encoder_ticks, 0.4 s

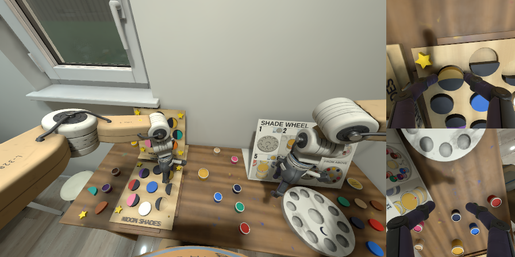R joints 107 48 -115 127 -73 1 17, 307 -301 146, 0 0 -100, -87 49 0, 52, tips 0 -35 146, 0 34 147. L joints 81 6 -106 74 -72 -5 150, 399 115 34, 0 0 -100, -99 15 0, 42, tips 0 30 146, 0 -29 146. Torso joints 568. Base. Camera 101 -1 622, 72 1 -69, 1 -100 0
3260,2591,742,3498,1213,2057,2240,52,0,-35,146,0,34,147,2970,2115,848,2886,1232,1995,3751,42,0,30,146,0,-29,146,568,0,0,2048

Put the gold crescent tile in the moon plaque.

3260,2592,742,3498,1213,2057,2240,53,0,-35,146,0,34,147,2965,2112,845,2880,1236,1992,3748,29,0,30,146,0,-28,146,568,0,0,2048
